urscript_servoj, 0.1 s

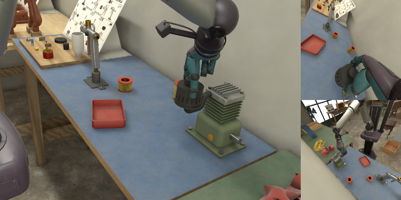R joints 30 28 8 91 39 54 -94, 560 -96 169, 1 -1 -100, 66 75 0, 60, tips 13 9 124, 24 85 125, 6 84 125, -10 43 56, -22 42 51. Torso joints 646. Camera 11 -554 507, 59 65 -48, 77 -63 8
servoj([0.5188, 0.4966, 0.1437, 1.5925, 0.6824, 0.9366, -1.6346])
rq_move(96)
set_thumb([0.013, 0.009, 0.124])
set_index([0.024, 0.085, 0.125])
set_middle([0.006, 0.084, 0.125])
set_ring([-0.010, 0.043, 0.056])
set_little([-0.022, 0.042, 0.051])
set_torso([0.646])

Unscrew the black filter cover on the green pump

servoj([0.5311, 0.6913, 0.2065, 1.2903, 0.5007, 1.3932, -1.9986])
rq_move(136)
set_thumb([0.016, 0.035, 0.120])
set_index([0.022, 0.067, 0.123])
set_middle([0.006, 0.067, 0.122])
set_ring([-0.011, 0.043, 0.055])
set_little([-0.022, 0.041, 0.051])
